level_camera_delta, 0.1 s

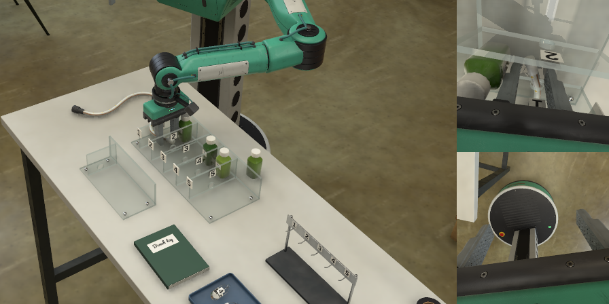R -321 986 1853, 0 100 0, -88 0 47, 110. L -82 1162 1432, 2 100 2, -79 3 -61, 32. Base. Camera 1183, 4 64 77, 100 -7 0

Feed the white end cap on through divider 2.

R500500500 L499500499500500501500 B500500500
